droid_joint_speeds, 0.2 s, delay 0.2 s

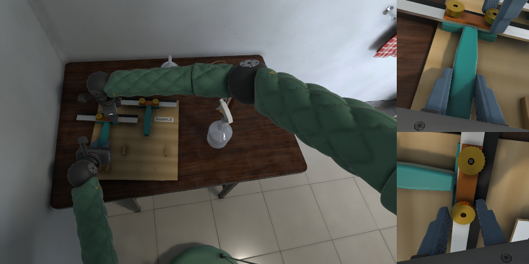R joints 59 12 -89 57 -113 69 -29, 872 7 51, 0 0 -100, 98 -21 0, 34. L joints 5 3 -10 86 -148 41 -36, 795 91 29, 69 -43 -58, -53 -85 0, 28. Torso joints 926. Base. Camera 307 61 906, 34 -34 -88, -53 -84 12

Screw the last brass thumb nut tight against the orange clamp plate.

[0.08, 0.00, -0.18, 0.01, 0.14, -0.09, -2.01, 0.69, 0.00, 0.00, 0.00, 0.00, 0.00, 0.00, 0.00, 1.00, 0.000, 0.000, 0.000, 0.00]
